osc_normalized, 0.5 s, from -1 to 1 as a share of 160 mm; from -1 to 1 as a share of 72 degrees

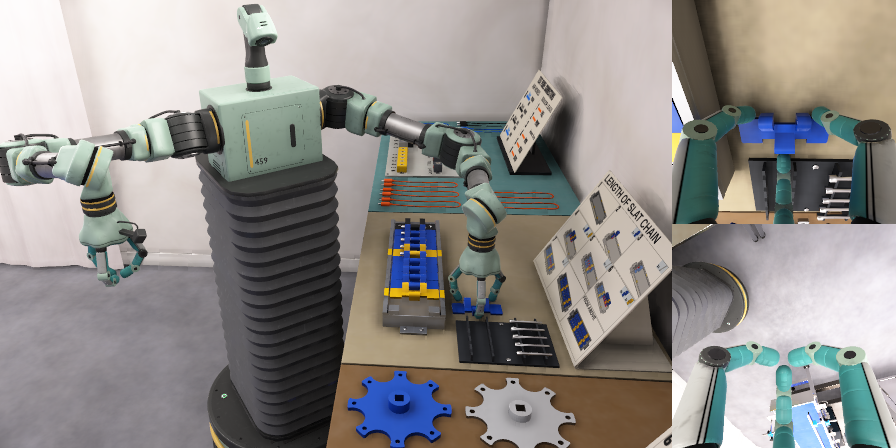R 387 -464 213, 0 0 -100, 6 -100 0, 12, tips 0 -14 132, 12 7 132, -12 7 133. L 594 277 14, 0 1 -100, 7 100 1, 72, tips 0 44 146, 39 -22 147, -38 -22 147. Base. Camera 1445 -520 807, -79 41 -45, 47 88 -4

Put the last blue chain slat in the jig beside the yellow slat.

[0.000, 0.000, 0.000, 0.000, 0.000, 0.000, 0.83, 0.000, 0.000, 0.000, 0.000, 0.000, 0.000, 0.000, 0.000, 0.000, 0.000, 0.000, 0.000, 0.000, 0.000, 0.000, 0.19, 0.000, -0.043, -0.003, -0.036, 0.023, 0.001, 0.040, 0.027, -0.003, 0.000, 0.000, 0.000]
